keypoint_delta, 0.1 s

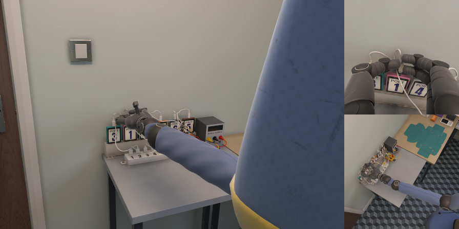R -175 422 1242, -42 13 90, 89 -13 44, 2, tips 0 -14 158, 15 8 159, -15 14 160. Base. Camera 602, 1 31 95, 100 -4 0

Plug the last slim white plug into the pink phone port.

R500500500504498502496500498t500509495i500496497m500492495
